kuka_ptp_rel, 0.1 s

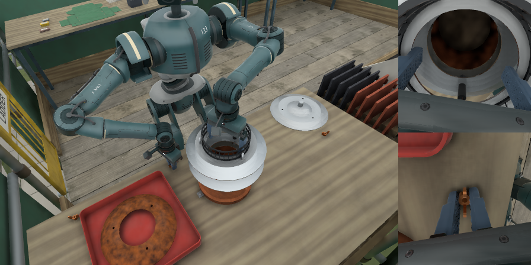R joints 75 64 -114 128 -120 66 -29, 296 -246 13, 0 0 -100, -98 -20 0, 14. L joints 100 -6 -95 64 -79 88 -1, 476 -100 238, 0 -1 -100, -94 -33 0, 107. Torso joints 383. Base. Camera 871 -412 829, -60 33 -73, 54 84 -7

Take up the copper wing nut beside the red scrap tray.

R: GRIP(0.0)
L: PTP_REL {A1 -0.87, A2 -0.08, A3 -0.62, A4 0.01, A5 -0.55, A6 -0.86, A7 0.03}
L: GRIP(110.0)
